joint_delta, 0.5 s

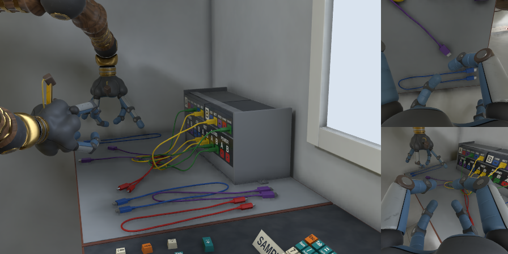R joints 66 79 -141 139 -65 -32 -111, 480 -9 981, 55 82 -17, 52 -49 -70, 55, tips 0 -37 179, 37 0 179, 0 37 179, -37 0 179. L joints -39 89 109 115 -81 -73 -40, 582 381 887, -1 0 -100, -79 -61 1, 28, tips 0 23 162, 146 0 157, 0 -24 163, -146 0 158. Torso joints 343. Base. Camera 460 -1056 1209, 27 93 -23, 96 -29 -3

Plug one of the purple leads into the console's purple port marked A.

R501497498496495502502501t500500500i500500500m500500500r501500500 L502474544485543532554501t500500500i499500500m500500500r500500500 T503 B500500500
